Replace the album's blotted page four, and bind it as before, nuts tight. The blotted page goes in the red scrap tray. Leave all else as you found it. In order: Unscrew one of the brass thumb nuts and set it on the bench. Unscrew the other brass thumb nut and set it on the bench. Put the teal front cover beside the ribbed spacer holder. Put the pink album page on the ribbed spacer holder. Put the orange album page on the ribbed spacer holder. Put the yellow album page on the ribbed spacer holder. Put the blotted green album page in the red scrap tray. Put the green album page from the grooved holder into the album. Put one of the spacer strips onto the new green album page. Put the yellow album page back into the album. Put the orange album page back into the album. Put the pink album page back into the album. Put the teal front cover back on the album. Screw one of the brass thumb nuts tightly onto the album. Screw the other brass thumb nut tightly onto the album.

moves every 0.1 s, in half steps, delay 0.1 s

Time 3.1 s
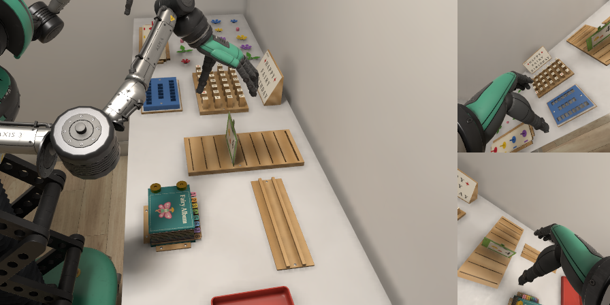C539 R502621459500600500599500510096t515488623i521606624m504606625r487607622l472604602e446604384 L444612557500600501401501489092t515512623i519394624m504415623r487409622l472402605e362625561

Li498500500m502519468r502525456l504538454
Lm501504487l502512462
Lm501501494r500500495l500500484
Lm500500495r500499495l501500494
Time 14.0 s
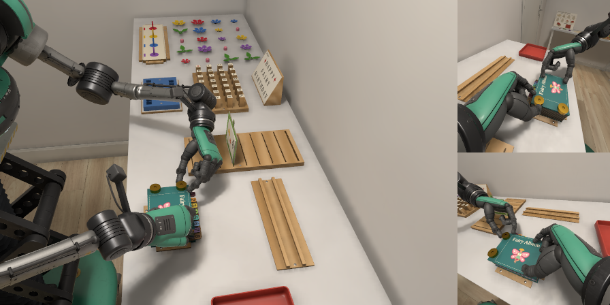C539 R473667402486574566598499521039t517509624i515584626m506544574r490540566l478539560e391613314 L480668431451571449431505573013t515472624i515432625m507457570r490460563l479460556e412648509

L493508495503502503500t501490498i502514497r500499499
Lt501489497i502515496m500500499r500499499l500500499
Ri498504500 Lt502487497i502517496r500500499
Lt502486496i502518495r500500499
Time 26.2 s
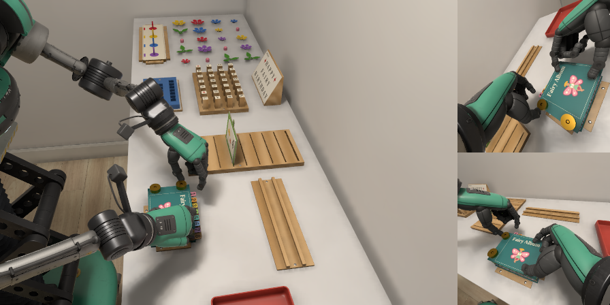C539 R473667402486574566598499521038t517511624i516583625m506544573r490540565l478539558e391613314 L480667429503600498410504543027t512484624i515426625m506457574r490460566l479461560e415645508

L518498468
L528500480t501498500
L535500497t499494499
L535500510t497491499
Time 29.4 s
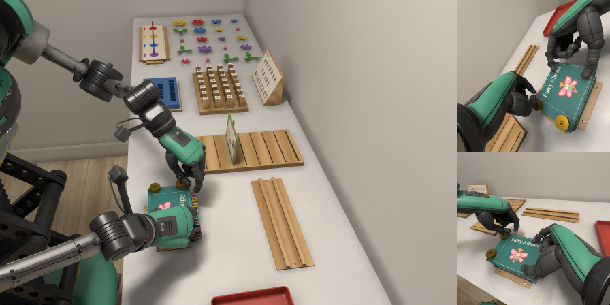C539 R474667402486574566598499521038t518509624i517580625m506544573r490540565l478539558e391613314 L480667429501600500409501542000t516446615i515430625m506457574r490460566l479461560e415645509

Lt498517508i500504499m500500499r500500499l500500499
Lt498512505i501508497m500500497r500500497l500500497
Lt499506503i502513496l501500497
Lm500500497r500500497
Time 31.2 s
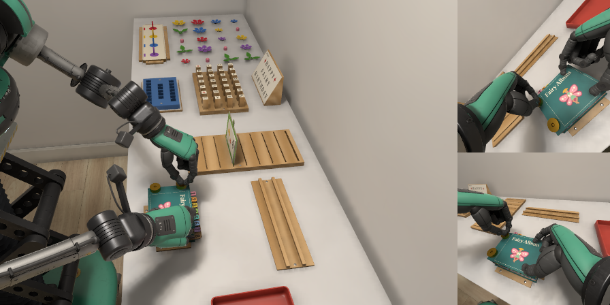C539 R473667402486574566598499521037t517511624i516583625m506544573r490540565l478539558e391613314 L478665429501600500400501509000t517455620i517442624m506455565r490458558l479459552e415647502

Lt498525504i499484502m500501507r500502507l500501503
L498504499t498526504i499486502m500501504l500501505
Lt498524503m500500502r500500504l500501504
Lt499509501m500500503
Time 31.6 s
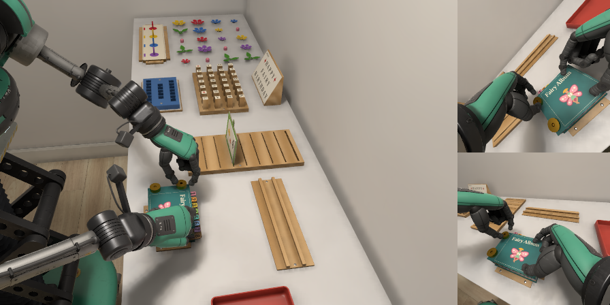C539 R473667402486574566598499521037t517511624i516583625m506544573r490540565l478539558e391613314 L477665429500600500400500510021t515478624i515427626m506456571r490460564l478461557e415647502

Lt500501500r500500501
Lt500497500
hold
L500500500500502500500
L502500501500514500500
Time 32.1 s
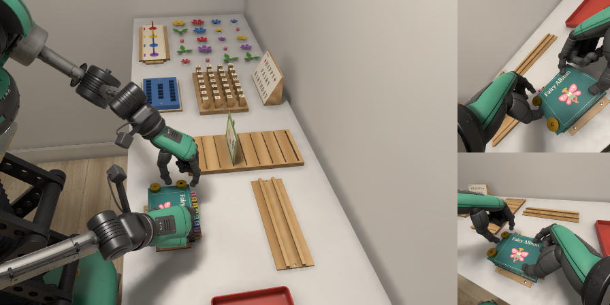C539 R473667402486574566598499521037t517511624i516583625m506544573r490540565l478539558e391613314 L477665429500600500400500510026t515482625i515426626m506456574r491460566l479461559e415647502

L503500499499526497500
L504498501498532495500
L504500501499534497500e500492530
L504506499499530497500
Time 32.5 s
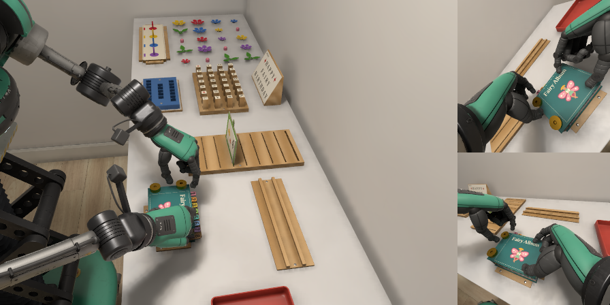C539 R473667402486574566598499521037t517511624i516583625m506544573r490540565l478539558e391613314 L478665429502600499404503528025t515481625i515426626m506456574r490460566l479461559e414646508

L503510499499524497500
L500510500498514499500
hold
hold
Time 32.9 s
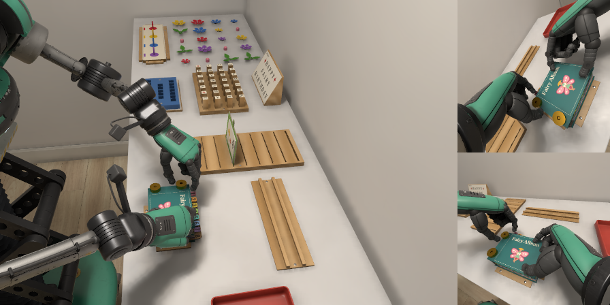C539 R473667402486574566598499521037t517511624i516583625m506544573r490540565l478539558e391613314 L478667429503600498409504542025t515481625i515426626m506456574r490460566l479461559e414646510

hold
L510500484503502499500
L519502471
L526500469
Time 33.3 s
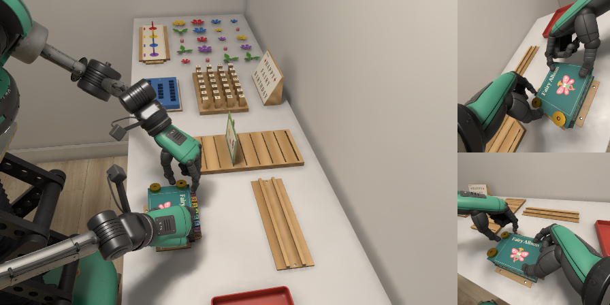C539 R473667402486574566598499521037t517511624i516583625m506544573r490540565l478539558e391613314 L479667428503600499410504543025t515481625i515426626m506456574r490460566l479461559e414646509

L531500479t501495499
L538500494t501492499
L538500511t499489499
L523502530500500500500t495490499
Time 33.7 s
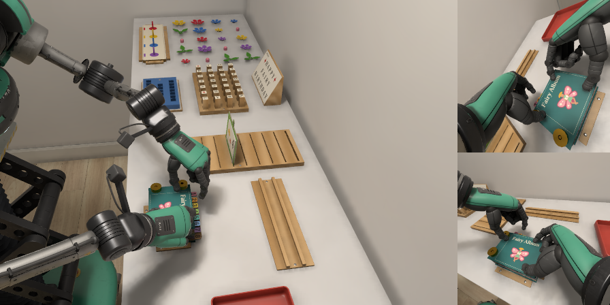C539 R473667402487574566598499521037t518512624i516584625m506544573r490540565l478539558e391613314 L485667423503600499410503543030t522486625i515426626m506456574r490460566l479461559e418643503

L506502542t491491499
L486502540t489499500
L471504528t490506501
L464504506t493510501
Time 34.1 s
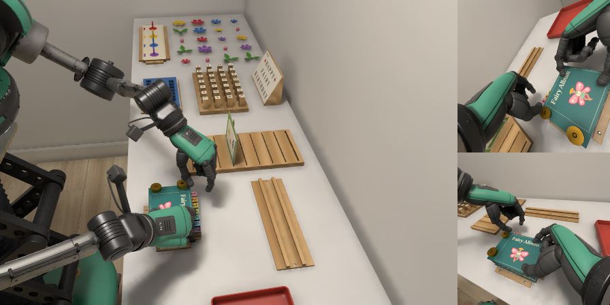C539 R473667402486574566598499521038t518511624i516583625m506544573r490540565l478539558e391613314 L486666429503600499410504543013t516469622i515426626m506456574r490460566l479461559e416644508

L466502488t497512501
L480500472t501510501
L496500463t505507501
L514500467t508503501
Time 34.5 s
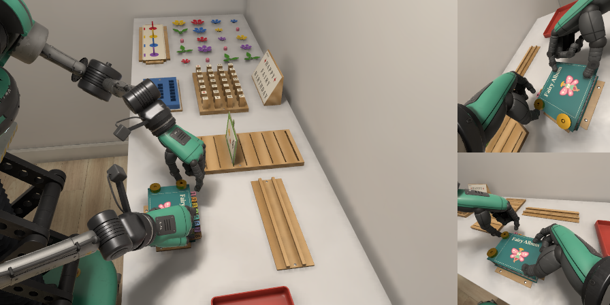C539 R473667402486574566598499521038t517511624i516583625m506544573r490540565l478539558e391613314 L480667428503600499410503543028t506484623i515426626m506456574r490460566l479461559e415645507

L527500478t510497501
L536500494t508492501
L539500510t504487500
L526500528t499483500e503492520
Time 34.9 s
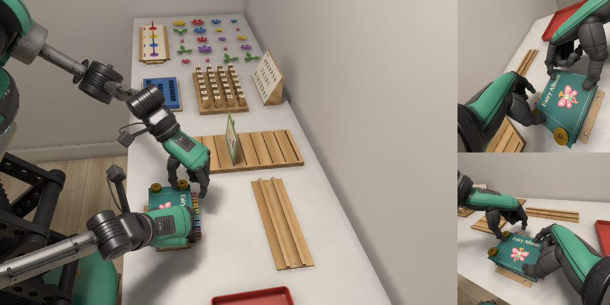C539 R473667402487574566598499521037t517512624i516584625m506544573r490540565l478539558e391613314 L485666424503600499410503544038t522494625i515426626m506456574r490460566l479461559e418643503

L509502541t495483499
L492502542t488487499
L481502536t481493499
L474502518t478501501
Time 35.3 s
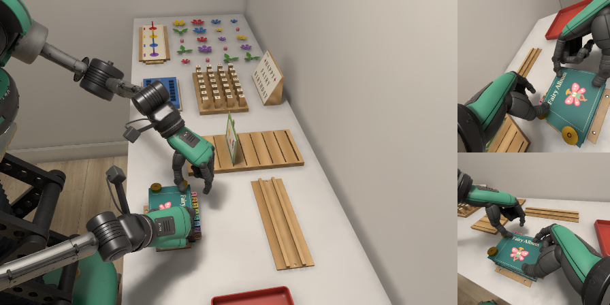C539 R473667401486574566598499521037t518512624i516584625m506544573r490540565l478539558e391613314 L484666428503600498410504543014t534470622i515426626m506456574r490460566l479461559e416644508

L472502507t475509502
L475502510503502503500t475514502
L481504519504502506500t482508502i500504499
L493502519504500506500t492505501i500509500
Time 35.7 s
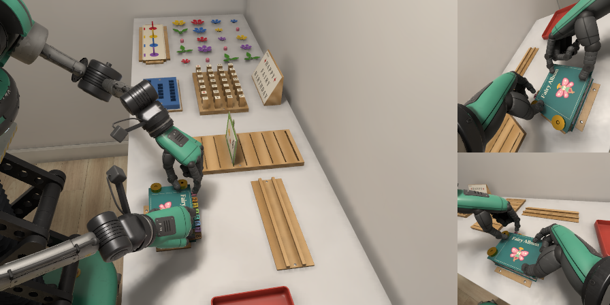C539 R473667401486574566598499521038t518511624i516584625m506544573r490540565l478539558e391613314 L478666429502600500410502543019t516475624i515426626m506456574r490460566l479461559e414646510

L498502506t503500501i500505500
Lt505495500i500505499m500500499r500500499
Lt503498501i500502500m500500501r499500500
Lt501496500i500504500
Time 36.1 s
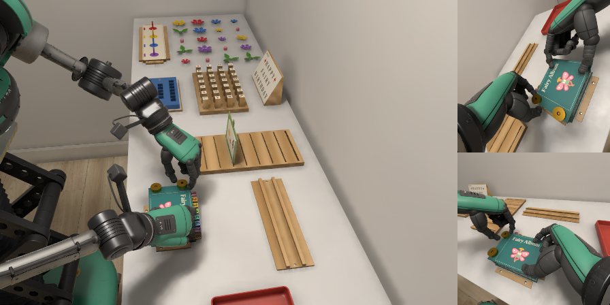C539 R473667402486574566598499521038t518511624i516584625m506544573r490540565l478539558e391613314 L478667430500600501410500543014t514473624i515433625m507456573r490460565l479461559e414645510

Lt500496500i499498500r500500501
Lt500498499i500502499
Lt501494498i501507498m500500498r500500499l500500499
Lt501491498i501510498m500500497r500500497l501500497
Lm500500497
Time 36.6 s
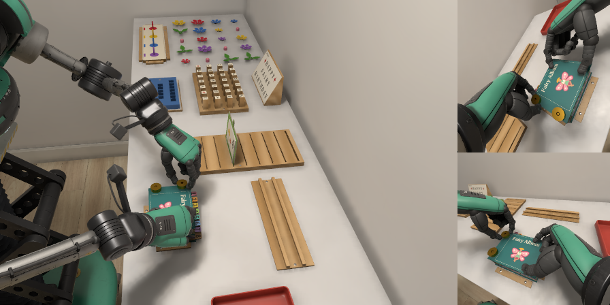C539 R473667402486574566598499521038t518511624i516584625m506544573r490540565l478539558e391613314 L478667430500600501410500543009t515470624i515435625m507456573r490460565l479461558e414645510

Lm500500497r500500497
L500498500500498500500t501491498i501510498m500500497r500500497l501499497
L500498500500480500500t501490497m500500497
L500498500500462500500m500500497r500500497
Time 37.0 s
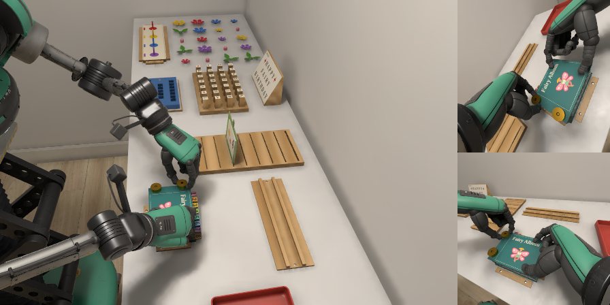C539 R473667402486574566598499521038t518511624i516584625m506544573r490540565l478539558e391613314 L478667430500600500408500538009t515469624i515435625m507456569r490460561l479460555e414646509

L500496500500454500500i502511497m500500497r500500497l500500498
L501494498500456500500t501490497m500500497l500500498
L501492498500474500500t501489497i502512496m500500497r500499498
L500492500t502488497i502513496m500500497l500499499
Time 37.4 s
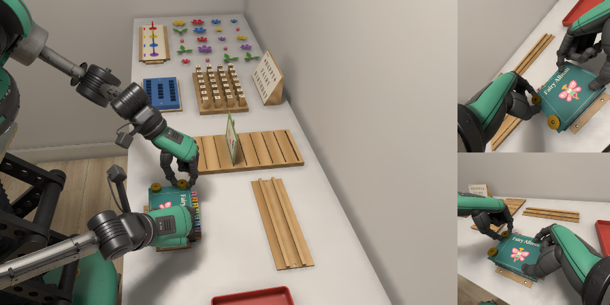C539 R473667402486574566598499521038t518511624i516584625m506544573r490540565l478539558e391613314 L478666430500600500401500511009t515469624i516435625m507456566r490460558l479460552e414647503

L500492500502498501500t502487496i502514496r500499499l500499499
L500494500m500499498r499499499
Ll500499499
Lr499499499
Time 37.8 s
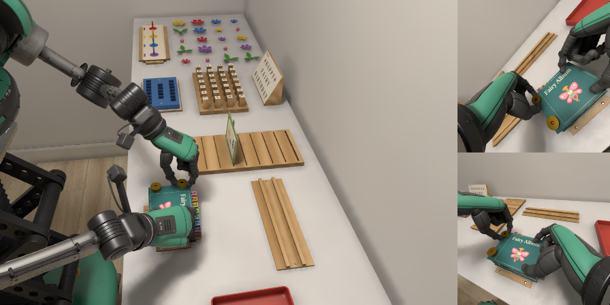C539 R473667402486574566598499521038t518511624i516583625m506544573r490540565l478539558e391613314 L478666430500600501400500510009t515469624i516435625m507455563r490459557l478458551e415647503

hold
hold
Lr500498499
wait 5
L500500500500496500500
L500504500500494500500
L499504502500494500500
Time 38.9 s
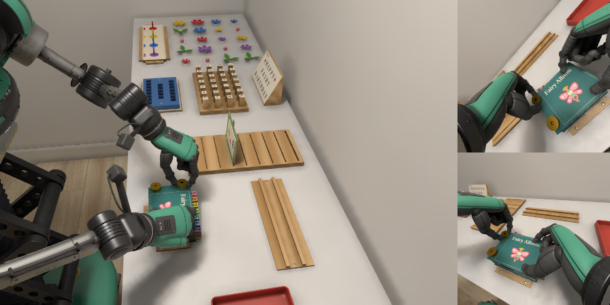C539 R473667402486574566598499521038t518511624i516584625m506544573r490540565l478539558e391613314 L478666430500600501400500508009t515469624i516436625m507455563r490457556l478458551e415647503

L500504500t501490497i501510497
Lt500497499i500503499
Lt500501500i500499500
Li500499500
Lt500502500i500498500
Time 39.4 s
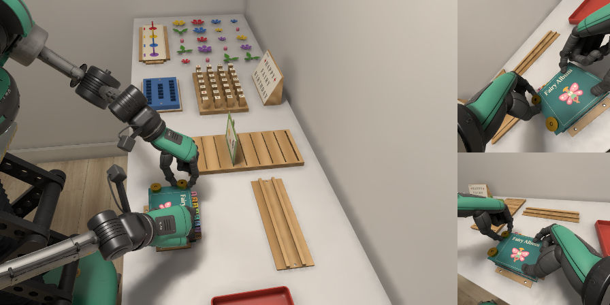C539 R473667402486574566598499521038t518511624i516584625m506544573r490540565l478539558e391613314 L478667430500600501400500506012t515472624i516434625m507455563r490457556l478458551e415647502

Lt500502500i500498500
Lt500506500i500494500m500501502r500501501l500501501
Lt501508500i500493500m500501505r500501502l501502503
Lm500502507r500502506l500502505
Lt500504500m500501507r500501504
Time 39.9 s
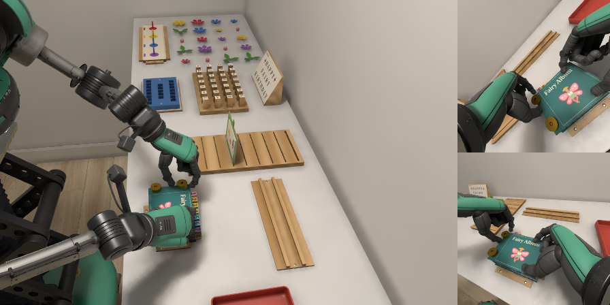C539 R473667402486574566598499521038t518511624i516584625m506544573r490540565l478539558e391613314 L478667430500600501400500506022t515479624i516427625m507456567r490458559l478460554e415647502

Lm499500506r500503504
Lr500502504l501500502
L500500500500504500500m500499503
L503500499499522497500l501500502
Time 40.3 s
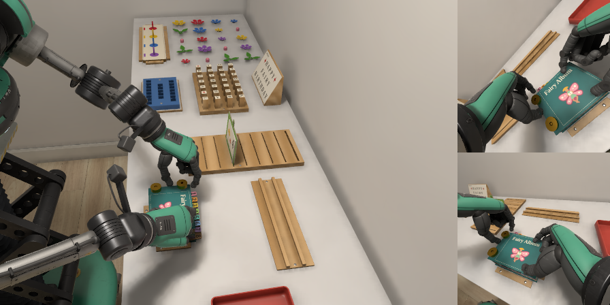C539 R473667402486574566598499521038t518511624i516584625m506544573r490540565l478539558e391613314 L477667430500600501400500507024t515480624i516426625m506456573r490461564l479461557e414647502

L505500498499540497500m500500501r500499501l500500502e500492536
L507498498498550495500r500499501
L507496498498548495500r500499501l500500502
L503498499499530497500
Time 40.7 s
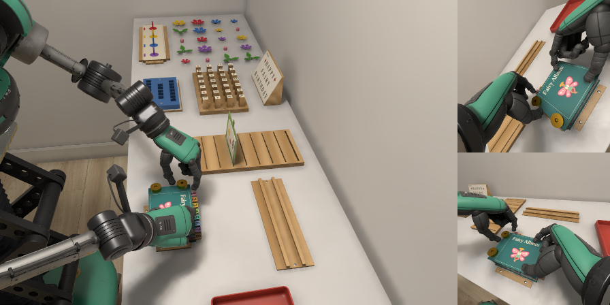C539 R473667402486574566598499521038t518511624i516584625m506544573r490540565l478539558e391613314 L479667430503600500406503535024t515481624i516426625m506456574r490460565l478461559e414646508

hold
hold
L508500484497500501500
L518502468
